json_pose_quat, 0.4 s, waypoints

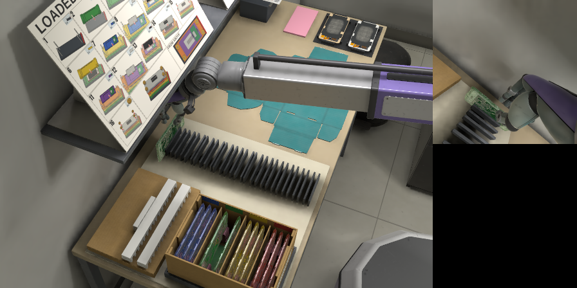R 831 364 120, 0 0 -100, 94 33 0, 16, tips 15 32 122, 23 63 123, 6 63 123, -9 31 79, -18 32 70. Base. Camera 90 1018 1205, 42 -48 -77, -76 -65 0
{"arm": {"position": [0.831, 0.364, 0.120], "rotation": [0.001, -0.579, -0.815, 0.002], "gripper": 0.016, "thumb": [0.015, 0.032, 0.122], "index": [0.023, 0.063, 0.123], "middle": [0.006, 0.063, 0.123], "ring": [-0.009, 0.031, 0.079], "little": [-0.018, 0.032, 0.070]}, "base": [0.000, 0.000, 0.000]}

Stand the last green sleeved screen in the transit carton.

{"arm": {"position": [0.835, 0.364, 0.099], "rotation": [-0.002, -0.576, -0.817, 0.001], "ring": [-0.009, 0.031, 0.077]}}
